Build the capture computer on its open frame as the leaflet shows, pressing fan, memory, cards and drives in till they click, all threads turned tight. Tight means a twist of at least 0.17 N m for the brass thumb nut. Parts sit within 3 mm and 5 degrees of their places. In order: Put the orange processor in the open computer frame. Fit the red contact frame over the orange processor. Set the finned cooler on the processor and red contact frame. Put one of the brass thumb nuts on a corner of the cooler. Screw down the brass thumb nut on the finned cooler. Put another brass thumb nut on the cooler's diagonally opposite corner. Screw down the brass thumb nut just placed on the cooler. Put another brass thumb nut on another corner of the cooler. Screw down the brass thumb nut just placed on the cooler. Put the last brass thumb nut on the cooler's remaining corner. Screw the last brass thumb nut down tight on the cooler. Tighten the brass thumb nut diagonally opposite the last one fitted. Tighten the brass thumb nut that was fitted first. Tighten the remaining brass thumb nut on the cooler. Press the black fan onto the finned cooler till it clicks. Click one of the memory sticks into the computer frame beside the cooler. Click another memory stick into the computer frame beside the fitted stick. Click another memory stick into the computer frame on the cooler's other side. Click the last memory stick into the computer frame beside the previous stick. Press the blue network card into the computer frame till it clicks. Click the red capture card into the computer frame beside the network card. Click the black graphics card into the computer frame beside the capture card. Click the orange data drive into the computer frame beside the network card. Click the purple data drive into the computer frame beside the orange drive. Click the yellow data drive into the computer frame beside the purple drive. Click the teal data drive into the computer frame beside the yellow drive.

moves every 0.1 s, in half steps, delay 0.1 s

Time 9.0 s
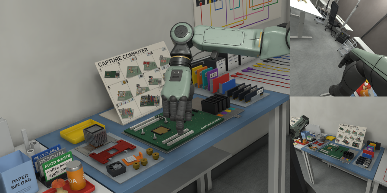C521 R513618502500600501464501407046t520512649i520601650m508553590r487548580e601562506

R499500482500498500500 B501500495
R499502484499498499500 B500500496
R500500486500496500500 B500500497
R502500490
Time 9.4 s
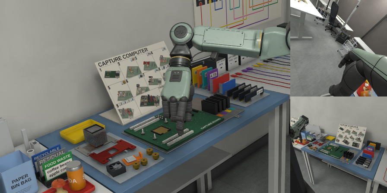C521 R513618501501600500465500406046t520512649i520601650m508553590r487548580e601563506

R500500489499498501500
R500500486
R500500486500498500500 B501500499
R501500490 B501500498
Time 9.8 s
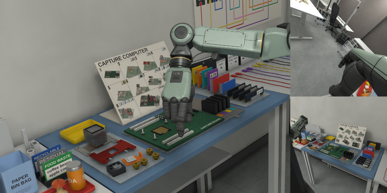C521 R513618499500600500466500406046t520512649i520601650m508553590r487548580e601563505

R501500496 B501500497
R503500497 B501500496
R504500499500498500500 B502500496
R504500496 B502500495
